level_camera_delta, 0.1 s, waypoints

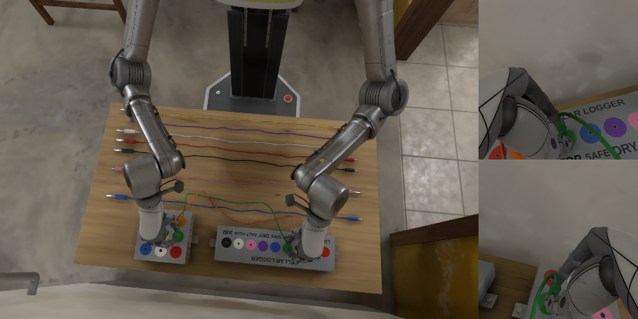R -188 941 88, 32 94 -9, -26 0 -96, 4, tips 16 36 134, 17 67 135, 7 47 79, -11 43 71. L 138 970 55, -32 95 -2, -7 0 100, 4, tips 16 -36 134, 17 -64 136, 7 -47 80, -11 -44 72. Base. Camera 1045, -1 95 31, 100 1 0

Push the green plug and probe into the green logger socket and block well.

R499501500500500498496t501504500i501496500m500500502r500500501 L500500500500500500496t501496501i501504500m500500500r500500500 B500501500
